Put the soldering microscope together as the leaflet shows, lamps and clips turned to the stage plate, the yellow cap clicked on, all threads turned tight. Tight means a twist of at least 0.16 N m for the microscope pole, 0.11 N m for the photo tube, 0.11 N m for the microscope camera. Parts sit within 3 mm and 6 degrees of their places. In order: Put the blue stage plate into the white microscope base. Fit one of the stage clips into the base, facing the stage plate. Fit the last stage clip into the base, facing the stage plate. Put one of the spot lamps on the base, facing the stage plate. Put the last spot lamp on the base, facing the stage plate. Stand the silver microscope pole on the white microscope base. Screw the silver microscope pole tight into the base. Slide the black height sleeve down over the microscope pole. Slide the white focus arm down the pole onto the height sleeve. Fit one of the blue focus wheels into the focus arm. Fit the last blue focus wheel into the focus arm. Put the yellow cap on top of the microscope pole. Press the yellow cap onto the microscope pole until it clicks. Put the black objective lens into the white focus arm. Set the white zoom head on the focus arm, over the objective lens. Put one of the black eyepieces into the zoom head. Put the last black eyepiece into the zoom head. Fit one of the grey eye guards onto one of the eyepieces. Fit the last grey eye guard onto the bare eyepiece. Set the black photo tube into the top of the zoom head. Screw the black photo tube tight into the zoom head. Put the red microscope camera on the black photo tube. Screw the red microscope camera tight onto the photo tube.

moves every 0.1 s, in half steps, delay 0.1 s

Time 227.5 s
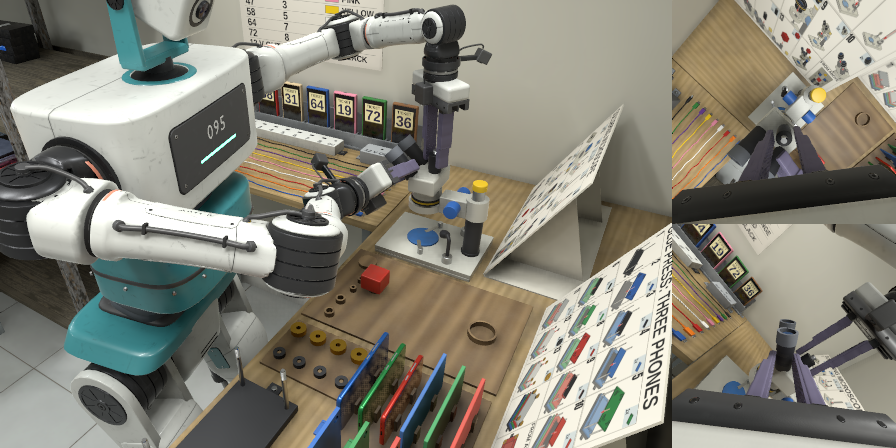C534 R535627492564514575558427463030e487590371 L548622491503600499557497418037e502574550

L500500500498390500500e500492498
L500500500496390500500
L500498500496390500500
L500500500496392502500
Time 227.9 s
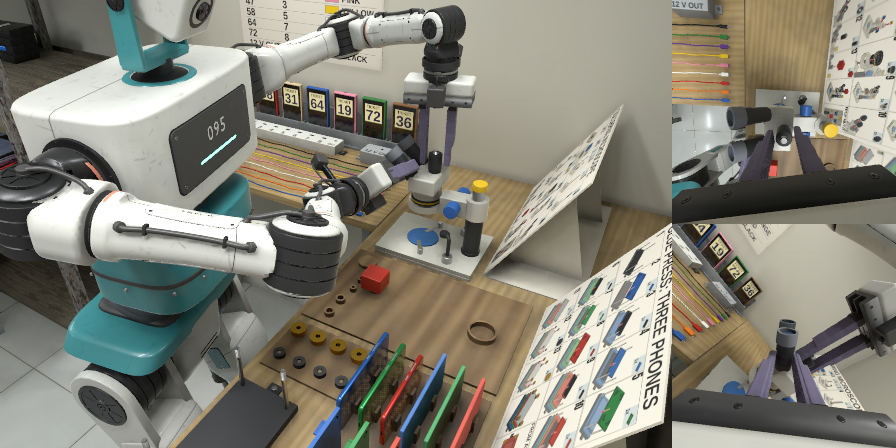C534 R535627492564514575558427463030e487590371 L548622491504600499599496486037e502573550

L500500500496392502500
L500500500496390502500
L500500500496390500500
L500500500498390500500e498496502
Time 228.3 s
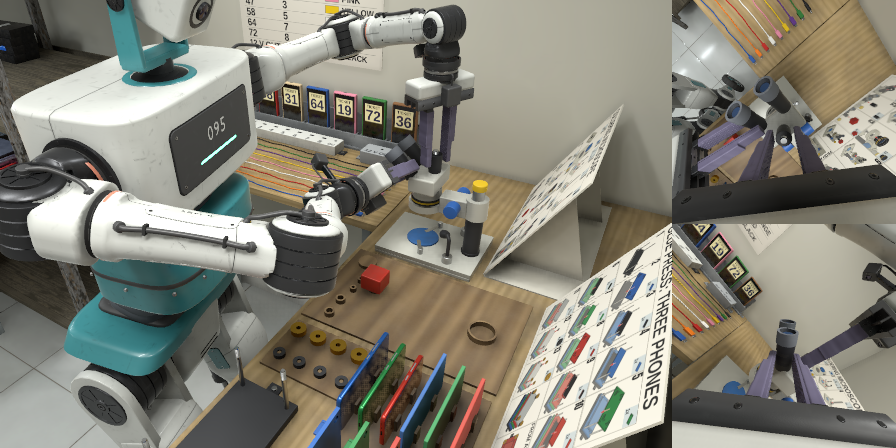C534 R535627492564514575558427463030e487590371 L548622491503600499578498563037e502574550

L500500500496390502500
L500500498496390502500
L500502500496390500500
L500500500496392500500e496494502
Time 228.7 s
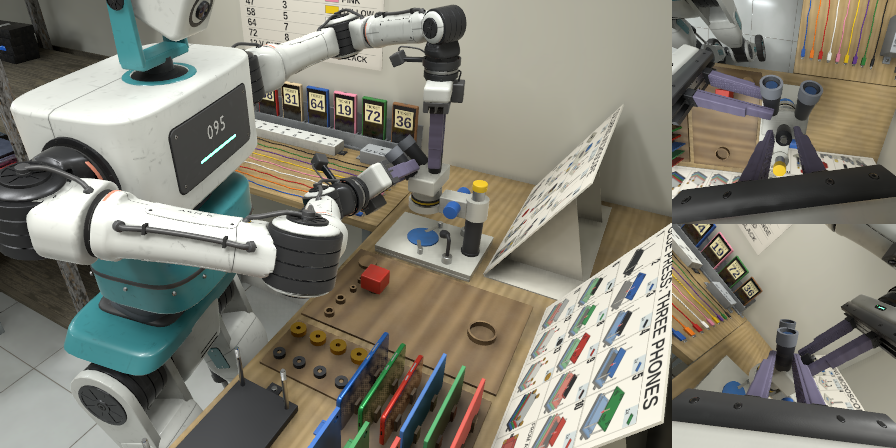C534 R535627492564514575558427463030e487590371 L548622491503600499506501600037e502574550

L500500500496392502500
L500498502496390502500
L500500500496390500500
L500500500498390500500
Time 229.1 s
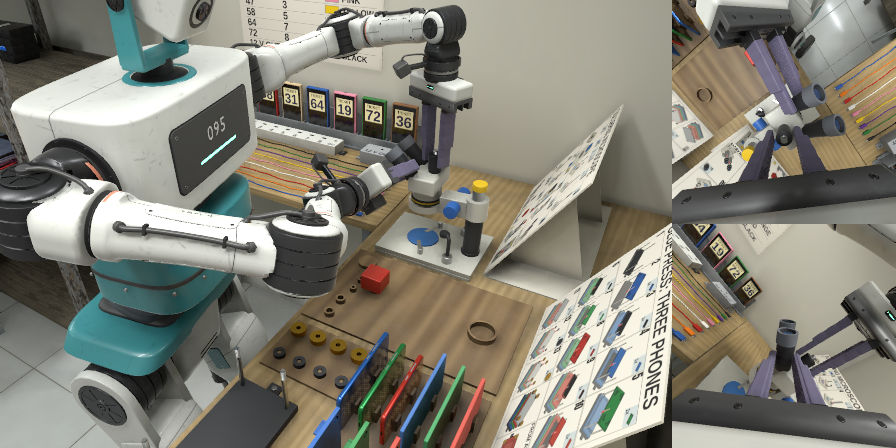C534 R535627492564514575558427463030e487590371 L548622491503600499432503573037e502573550

L500500500496390502500
L500500500496390502500e498496502
L500500500496390500500
L500500500498416500500
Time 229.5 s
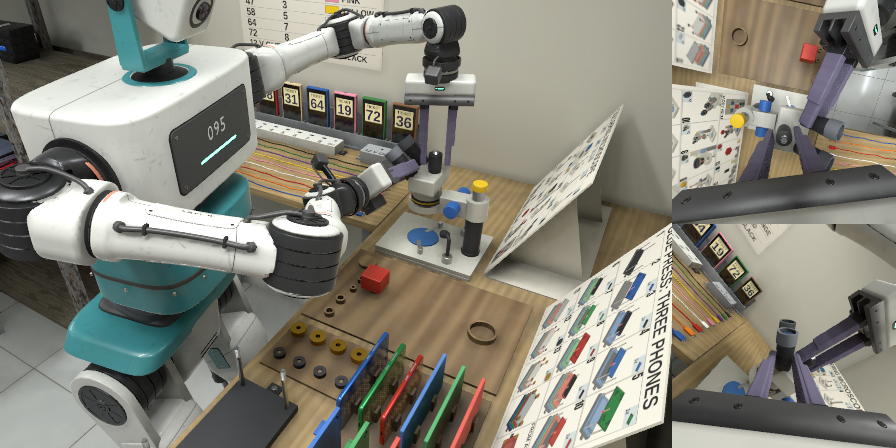C534 R535627492564514575558427463030e487590371 L548622491503600499400503499037e502573550

L500502500498460500500
L500500500500490500500
hold
L500500500500500500500
